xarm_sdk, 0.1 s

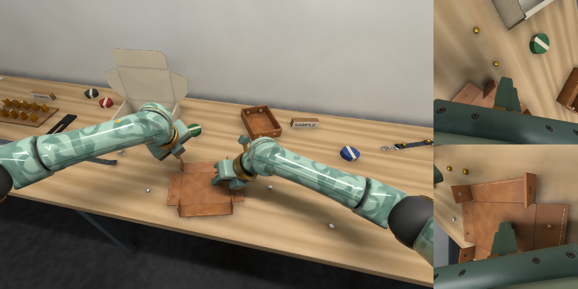R 489 2 797, 17 57 -81, 28 -81 -51, 0. L 569 114 855, 44 -10 -89, 53 -77 35, 0. Base. Head 0 48. Camera 160 0 1330, 67 0 -74, 0 -100 0
right.set_servo_cartesian([488.5, 2.4, 797.1, -147.6, -17.4, 8.4])
right.set_gripper_position(0)
left.set_servo_cartesian([569.3, 114.2, 854.7, 158.6, -16.6, 40.7])
left.set_gripper_position(0)
base.move(0.0, 0.0, 0.0)
head.move(0.0, 48.0)

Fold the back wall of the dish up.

right.set_servo_cartesian([488.8, 1.6, 790.4, -148.1, -17.1, 8.5])
left.set_servo_cartesian([574.4, 104.3, 852.7, 159.0, -2.8, 49.2])
base.move(0.0, -0.2, 0.0)
